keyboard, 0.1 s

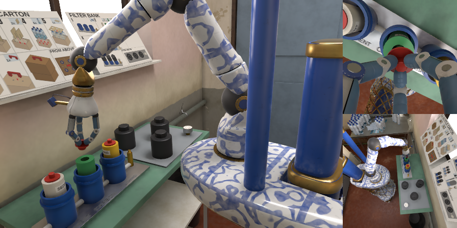R -298 320 723, -19 98 0, 48 9 87, 10, tips 0 -12 146, 13 7 146, -11 7 146. Base. Camera 541, -2 32 95, 100 5 0

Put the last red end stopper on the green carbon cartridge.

> f5 l2 x10
